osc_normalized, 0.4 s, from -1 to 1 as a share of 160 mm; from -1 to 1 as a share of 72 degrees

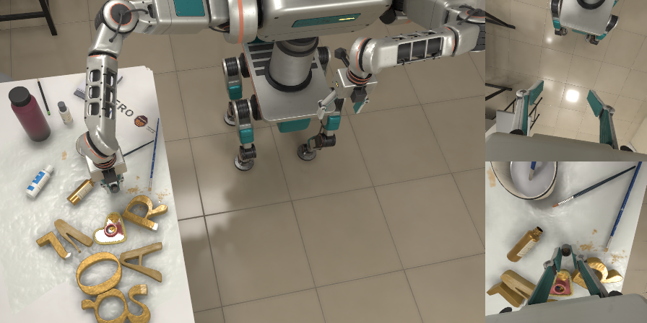R 528 -716 793, 0 -1 -100, -17 99 -1, 23. L 496 -38 990, -4 -2 -100, -2 100 -2, 102. Camera 1205 -577 2194, -44 17 -88, 21 97 8

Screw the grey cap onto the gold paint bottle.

[0.006, 0.223, 0.269, 0.001, -0.111, 0.164, 1.00, 0.062, -0.113, -0.096, -0.073, 0.193, 0.080, 0.31]
